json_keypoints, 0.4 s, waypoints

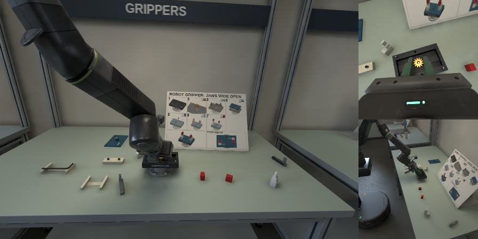R 655 -323 66, 70 -11 -71, -16 -99 0, 26. Base. Camera 111 -390 396, 95 0 -32, 2 -100 4
{"arm": {"points": [571.1, -309.9, 150.4, 658.8, -300.3, 65.8, 651.5, -345.8, 65.7]}, "base": [0.0, 0.0, 0.000]}

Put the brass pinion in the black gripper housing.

{"arm": {"points": [571.2, -309.6, 150.2, 660.1, -292.6, 65.7, 650.5, -353.0, 65.6]}, "base": [0.0, 0.1, 0.000]}
